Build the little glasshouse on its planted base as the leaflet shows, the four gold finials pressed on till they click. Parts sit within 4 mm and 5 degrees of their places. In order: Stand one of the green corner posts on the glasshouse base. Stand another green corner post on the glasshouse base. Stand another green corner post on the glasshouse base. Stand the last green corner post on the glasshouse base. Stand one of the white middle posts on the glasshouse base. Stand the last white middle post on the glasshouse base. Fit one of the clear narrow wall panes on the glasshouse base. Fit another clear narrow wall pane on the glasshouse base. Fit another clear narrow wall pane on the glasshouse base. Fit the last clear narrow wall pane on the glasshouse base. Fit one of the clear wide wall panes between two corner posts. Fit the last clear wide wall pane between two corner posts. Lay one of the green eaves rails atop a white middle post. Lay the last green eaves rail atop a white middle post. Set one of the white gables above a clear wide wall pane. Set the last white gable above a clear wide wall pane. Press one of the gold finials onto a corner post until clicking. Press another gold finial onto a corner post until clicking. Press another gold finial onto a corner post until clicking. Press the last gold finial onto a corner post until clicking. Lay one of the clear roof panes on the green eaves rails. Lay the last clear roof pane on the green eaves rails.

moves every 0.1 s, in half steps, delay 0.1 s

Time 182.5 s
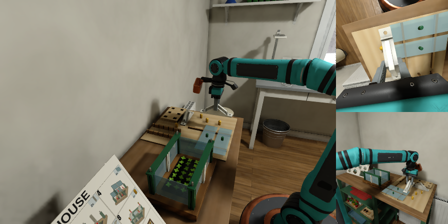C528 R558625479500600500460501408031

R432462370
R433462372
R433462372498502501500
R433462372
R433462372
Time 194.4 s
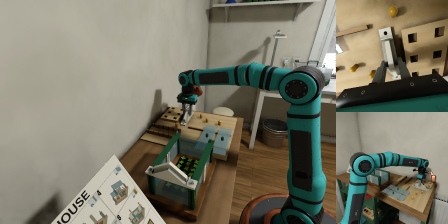C528 R522648510500600500409500541031

R501452453500480500500
R501448428500468500500
R498448410500460500500
R499450401500454500500
R497452397498452501500
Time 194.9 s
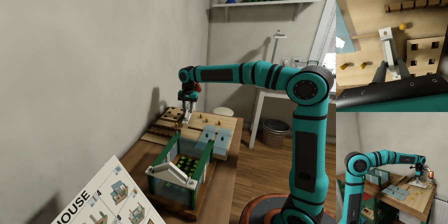C528 R522640501500600500404500528031

R498452398498452500500
R499452397498454500500
R498452396500454500500
R499452396500452500500
R498450396500452500500
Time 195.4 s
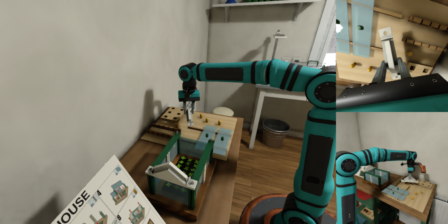C528 R521631480500600500400500494031

R499452397500452500500
R498452398500454502500
R499452398498452501500
R500452396497452501500
R500452398498452499500
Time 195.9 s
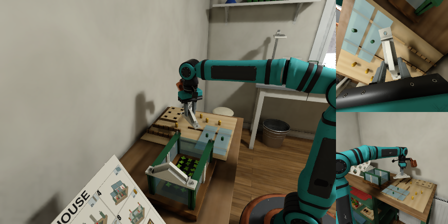C528 R521621459500600500408500461031

R501452397500454500500
R499452397500454500500
R499452397499454502500
R500452398499452502500
R499452400497452500500
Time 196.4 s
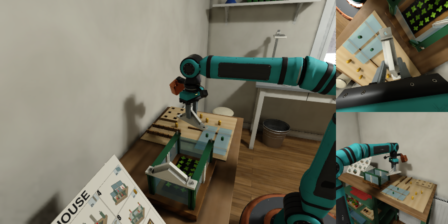C528 R520612438500600500426501433031

R499456401499452499500
R497472406500456500500
R499494417498462501500
R499516442498474501500
R500526468
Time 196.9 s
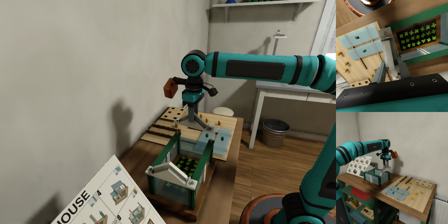C528 R520605419501600501452501413031

R501520488
hold
hold
hold
hold
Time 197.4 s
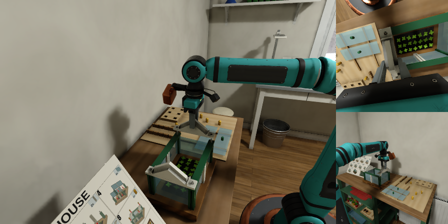C528 R520609415500600500457500410031

hold
R503498501
R504498503
hold
R503498501
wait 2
R502504499
R504512498
R504520500501498502500
